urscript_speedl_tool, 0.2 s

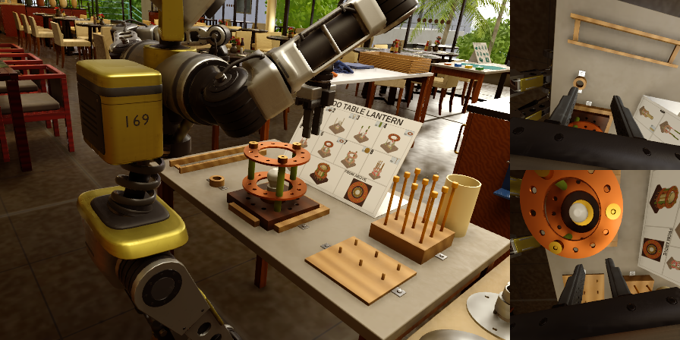R 166 289 982, -1 100 0, 65 0 76, 33. L -101 295 1238, 1 100 0, 79 -1 62, 51. Base. Camera 1297, 3 38 92, 100 -7 0

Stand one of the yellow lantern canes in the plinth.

speedl(in_tool([-0.216, 0.065, -0.009, 0.00, 0.00, 0.00]), a=5) # right
rq_move(179) # right
speedl(in_tool([0.000, 0.000, 0.000, 0.00, 0.00, 0.00]), a=5) # left
rq_move(136) # left
set_base([0.000, 0.000, 0.00])
